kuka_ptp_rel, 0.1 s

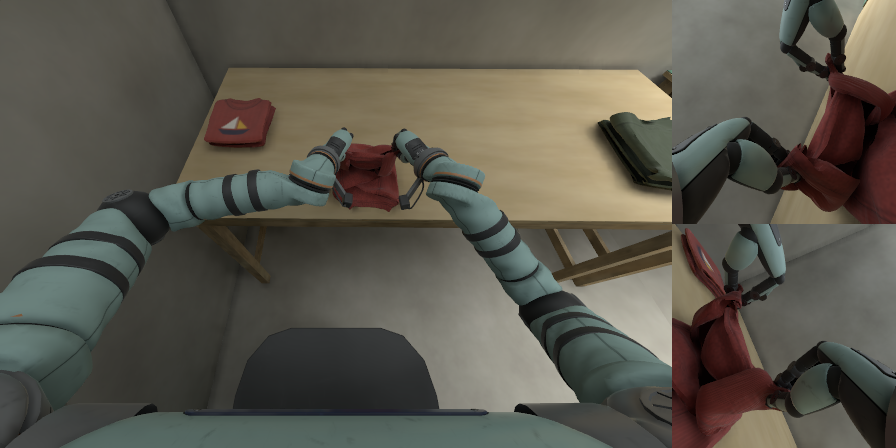R joints 32 34 -22 119 23 -63 35, 580 -149 110, 64 -1 -77, 69 45 57, 1, tips 13 29 105, 18 43 106, 4 42 105. L joints 68 34 -65 107 17 -80 83, 586 -12 108, 64 -1 -77, -68 46 -57, 0, tips 12 -31 104, 18 -42 105, 4 -41 104. Torso joints 193. Base. Head 0 50. Camera 163 0 496, 49 0 -87, 0 -100 0

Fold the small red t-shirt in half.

R: PTP_REL {A1 -2.35, A2 -0.42, A3 -0.44, A4 1.06, A5 -2.81, A6 1.59, A7 0.00}
R: GRIP(0.0)
L: PTP_REL {A1 -1.61, A2 -0.18, A3 -0.68, A4 1.07, A5 -2.27, A6 -0.76, A7 0.87}
